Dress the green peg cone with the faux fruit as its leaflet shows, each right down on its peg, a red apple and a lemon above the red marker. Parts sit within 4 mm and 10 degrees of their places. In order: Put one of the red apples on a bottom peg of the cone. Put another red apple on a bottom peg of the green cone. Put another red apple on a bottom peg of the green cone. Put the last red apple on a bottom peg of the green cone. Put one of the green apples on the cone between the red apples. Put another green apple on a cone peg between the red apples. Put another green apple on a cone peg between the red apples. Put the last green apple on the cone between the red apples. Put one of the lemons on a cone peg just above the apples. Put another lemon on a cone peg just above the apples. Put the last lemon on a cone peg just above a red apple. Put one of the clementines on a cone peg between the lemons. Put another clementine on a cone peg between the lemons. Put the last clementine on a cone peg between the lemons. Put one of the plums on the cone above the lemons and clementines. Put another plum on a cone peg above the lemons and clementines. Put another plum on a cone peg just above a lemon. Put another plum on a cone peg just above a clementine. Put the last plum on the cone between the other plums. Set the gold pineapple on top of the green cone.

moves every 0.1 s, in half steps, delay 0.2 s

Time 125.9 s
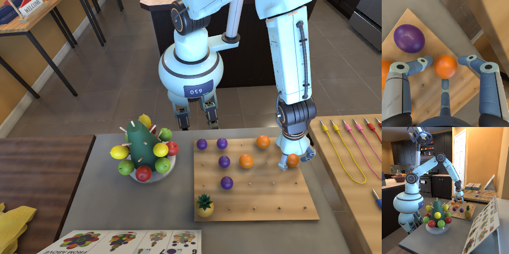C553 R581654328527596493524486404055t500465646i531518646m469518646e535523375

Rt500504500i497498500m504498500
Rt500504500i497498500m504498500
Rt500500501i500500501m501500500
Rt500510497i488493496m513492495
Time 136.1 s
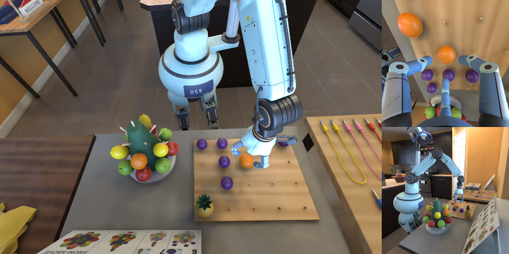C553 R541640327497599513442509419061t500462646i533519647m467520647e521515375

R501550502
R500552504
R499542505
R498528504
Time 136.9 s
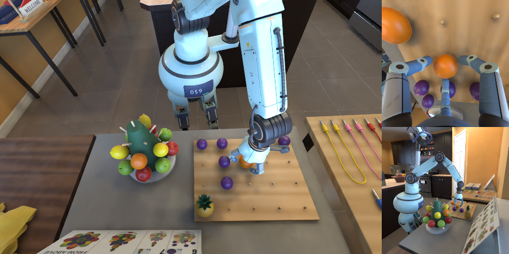C553 R541654327497599513442509419061t500462646i533519647m467520647e523523369

Rt500504501i495498500m505497500
hold
Rt500504500i495497500m505497500
Rt500506500i496497500m505497500
Rt500505499i496497499m505497499
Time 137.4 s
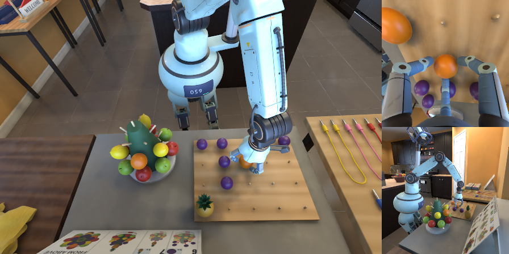C553 R541654327497599513442509419052t500466647i529517647m471517647e523523369

Rt500512496i485492494m515491494
Rt500517493i478487489m522487489
Rt500515494i480489491m520489491
R500488500t500514495m519489492
R499466498i480489491m520489491
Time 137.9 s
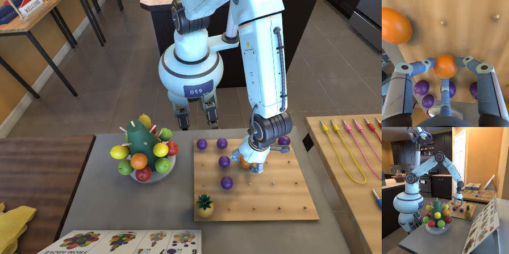C553 R541654327497599513442509419044t500470646i526515646m474515646e523523369

R489446502502500499500t500515495
R476434507502502496500
R458430512503504493500
R438428517504506491500
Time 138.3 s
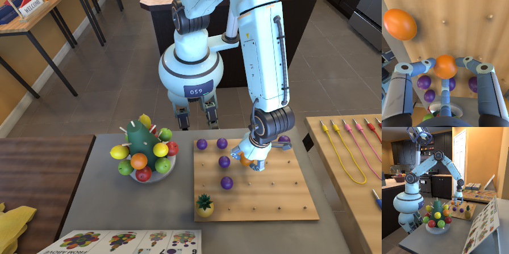C553 R540647327497599513442509419044t500470646i526515646m474515646e521519372

R425430523503506489500
R419436524503506489500
R415440526503506489500
R413444527503506489500t500514495i481490492m519490492
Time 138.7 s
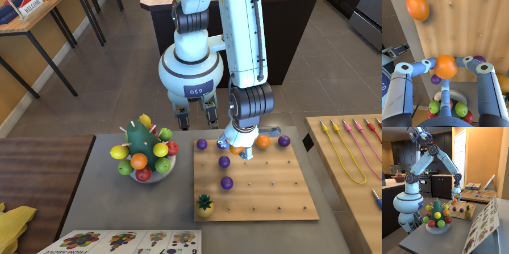C553 R526630332506599514440515422044t500471646i526515646m474515646e508504383

R412446525501504490500
R411448527501504490500
R409452528501504490500
R409456528498506489500
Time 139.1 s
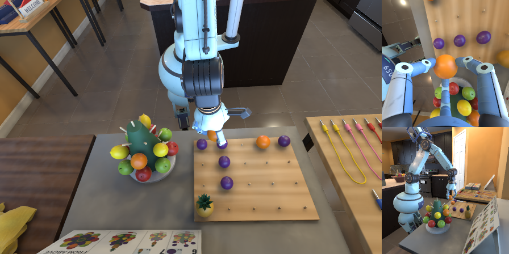C553 R507617338515598514438521424044t500471646i526515646m474515646e498495393

R407458529498506489500
R406462530498506489500
R406466530495506489500
R403468529494506487500
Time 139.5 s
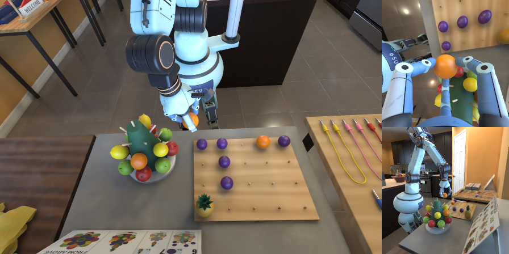C553 R487607344525596512437525427044t500471646i526515646m474515646e490491401

R400472528494506487500
R399480527493506488500
R398490525490506487500
R395500520489506486500
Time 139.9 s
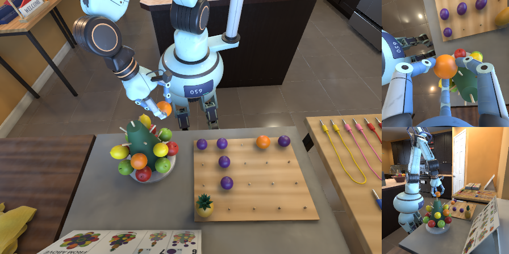C553 R466600351535593505436528428044t500471646i526515646m474515646e482490405

R397514516488506484500
R399530510487506482500
R408546503486504481500
R419562494485504479500
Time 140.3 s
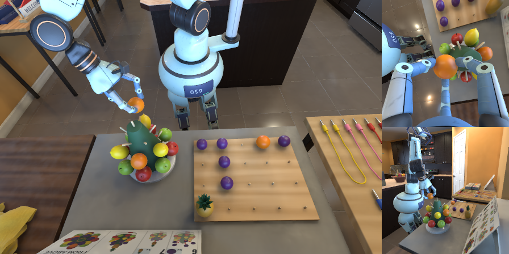C553 R443601355547588494436529429044t500471646i526515646m474515646e465496401

R434572489483506480500
R457572487485506483500
R482560485491504489500
R502548485494504494500
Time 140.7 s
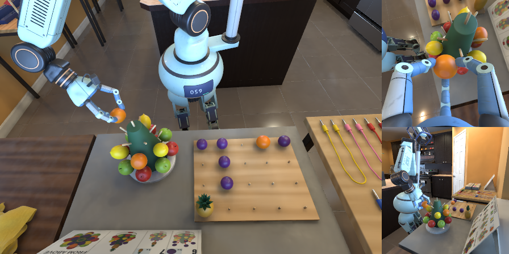C553 R427615353560578483439531427044t500471646i526515646m474515646e445511396

R510530489
R507512496
R502502499500500500500
hold
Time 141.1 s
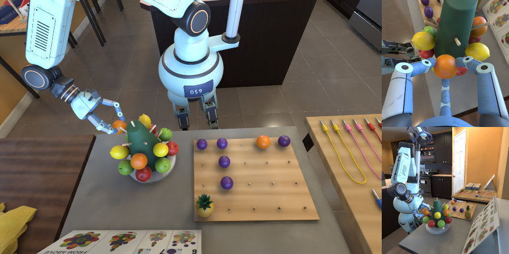C553 R426623350563575479439531427044t500471646i526515646m474515646e441516393

hold
hold
R501504497
R502508496
R504508495
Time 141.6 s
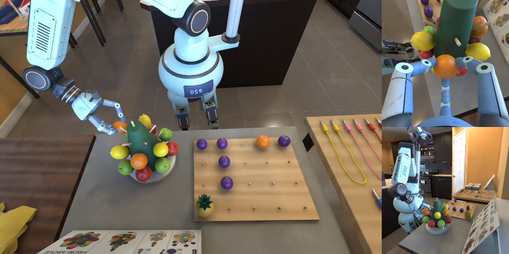C553 R427624350563575479439531427044t500471646i526515646m474515646e441516393

R507508496
R507508496
R507508496
R508508498
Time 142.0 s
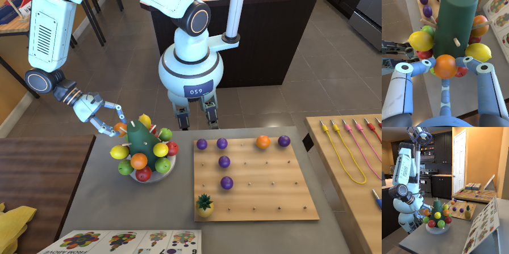C553 R428626349563575479439531427044t500471646i526515646m474515646e441517392

R508508498
R507508496
R507508496
R507508496
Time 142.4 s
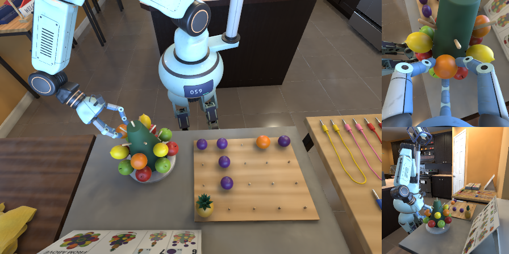C553 R429627348563575479439531427044t500471646i526515646m474515646e442518391

R507508496i480491492m519491492
R507506496
hold
hold
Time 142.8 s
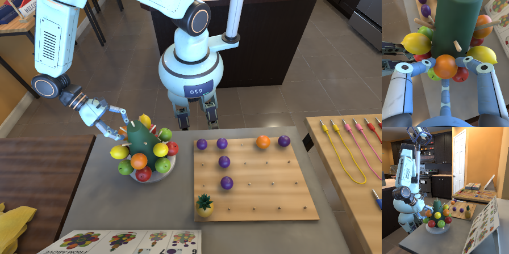C553 R431629347563575479439531427044t500471646i526515646m474515646e442518390

R502502499t500509497i487494495m513494495
Rt500502499i497498499m503498499
Rt500498500i501501500m499501500
Rt500496500i503502500m497502500
Rt500494500i505503500m495503500
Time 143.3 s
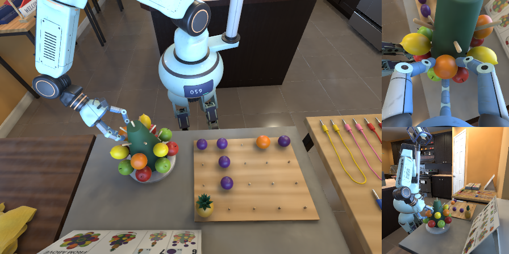C553 R431629347563575479439531427046t500469646i527516646m473516646e442518390

Rt500493500i506503500m494503500
Ri504502500
Rm498501500
R497494502
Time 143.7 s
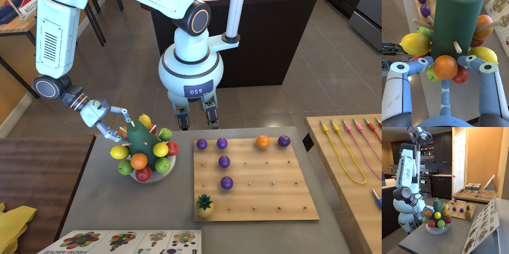C553 R431629347563575479439531427059t500463646i532519646m468519646e442518390

R483478506t500500501i500500501
R471462511
R472448515500496504500
R484436517500492507500
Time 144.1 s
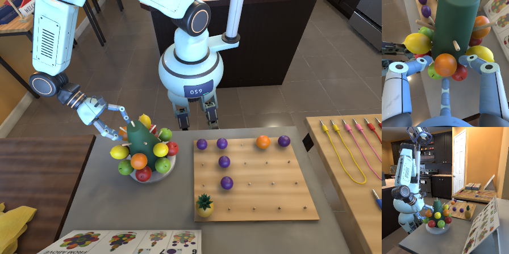C553 R428625348563575479439531427061t500461647i533519647m467519646e442517392

R507428515498488513500
R530428514500482516500
R555434513503478520500
R573444509504476518500
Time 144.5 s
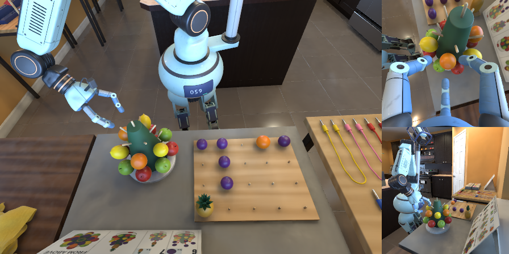C553 R429610352557580484443525422061t500461647i533519647m467519646e451506397

R594456504506472517500
R603472500505470516500
R607484495506470513500
R611494493505472511500
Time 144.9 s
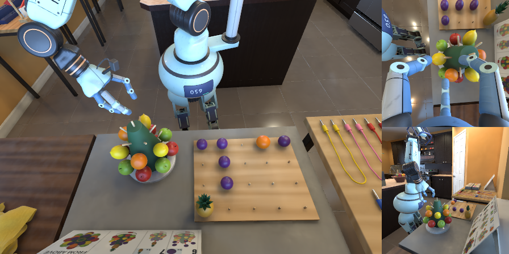C553 R448601354547588497457520412061t500461647i533519647m467519646e470494402

R611502490505472511500
R609508490504474510500
R607514486501474509500
R607518486501474509500
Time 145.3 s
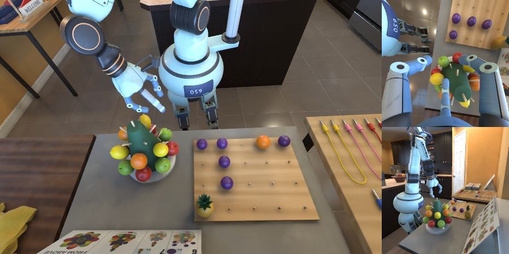C553 R472601352538592509474520406061t500461647i533519647m467519646e484490404

R608520488500474507500
R608522488497476507500
R606526489497476507500
R606528489496476505500
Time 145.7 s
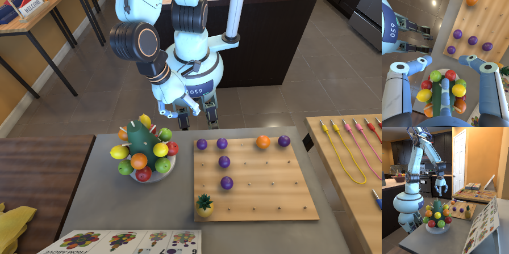C553 R492605350530594515490519402061t500461647i533519647m467519646e491489404

R603532488496476505500
R603534488496476505500
R602538491496476505500
R602542491495476503500
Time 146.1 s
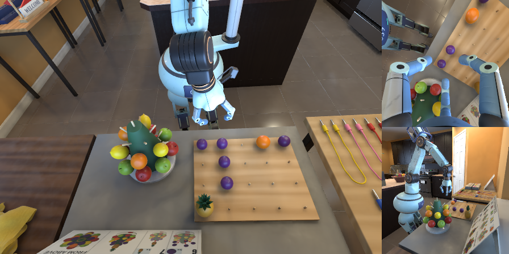C553 R518612347520596518509516402061t500461647i533519647m467519646e501492399

R601544492495476503500
R598546492493474504500
R596552493493472504500
R593556495493472504500
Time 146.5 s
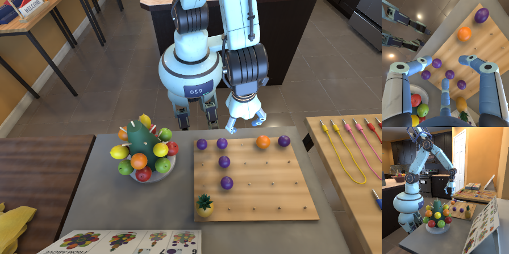C553 R537621346513597518525514404061t500461647i533519647m467519646e509496393

R582558497490474504500
R566558500492478502500
R542552503496486500500
R520542502497494499500
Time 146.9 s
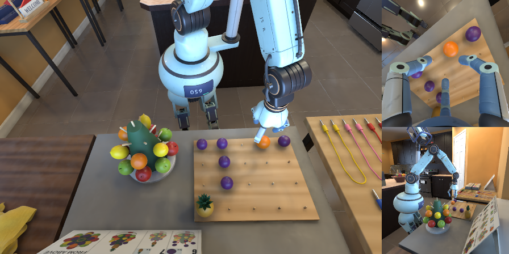C553 R558634345505599514546510412061t500461647i533519647m467519646e525507385

R505522501
hold
hold
hold
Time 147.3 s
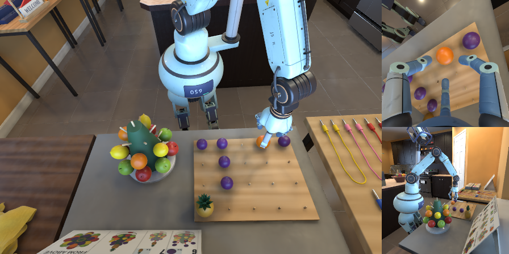C553 R561640345505599513548509413061t500461647i533519647m467519646e528510383

R499518503
R501538506
R502550508
R502550508
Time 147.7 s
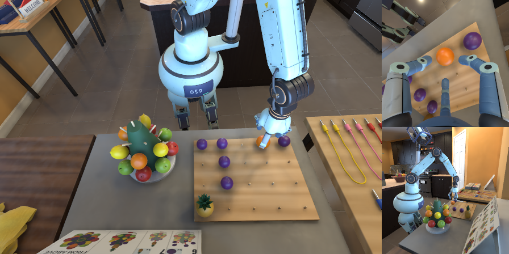C553 R561644346505599513548509413061t500461647i533519647m467519646e529512381

R500542507
R500530504
R501514502
hold
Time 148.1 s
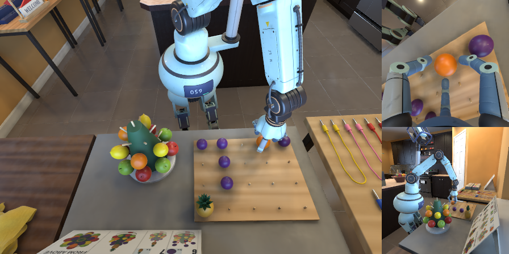C553 R561653347505599513548509413061t500461647i533519647m467519646e532518377

hold
Rt500506500i495497500m504498501
hold
Rt500506500i495497500m504497500
Rt500505500i495497500m505497500
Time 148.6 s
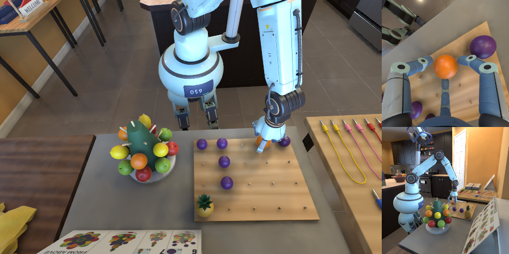C553 R561654347505599513548509413054t500466647i530517647m469518647e532518377

Rt500503499i496498499m505497499
Rt500510496i487492495m513493495
R500498500t500516494i480488491m520489491
R498480501i480488491
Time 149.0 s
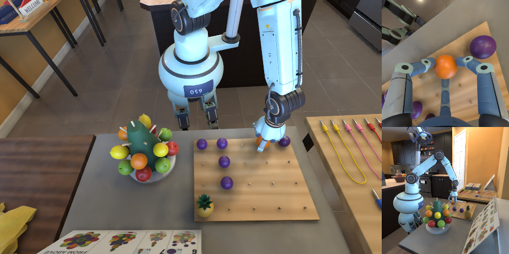C553 R561654347505599513548509413045t500470646i527516647m473515646e532518377

R497462502498498501500m518489493
R483458503498496504500i481489492m517490493
R466462502498494508500t500514495i482489492m516490493
R445462503495490515500t500513495
